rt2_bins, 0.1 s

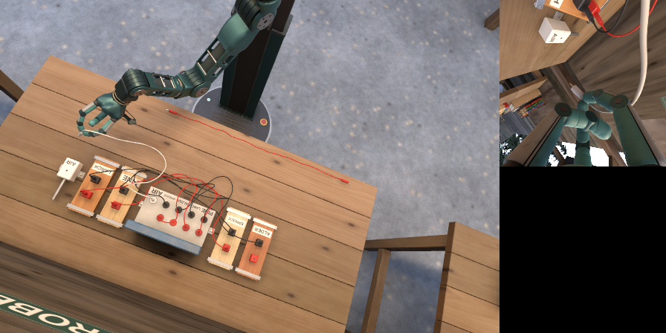R 592 -375 207, 85 -44 -28, 43 29 86, 16, tips 0 29 106, 8 5 150, -9 5 150. Base. Camera 818 119 1194, -31 5 -95, -34 93 16

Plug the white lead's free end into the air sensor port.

0 133 117 127 146 129 119 254 128 128 128 128 128 128 128 128 128 128 128 128
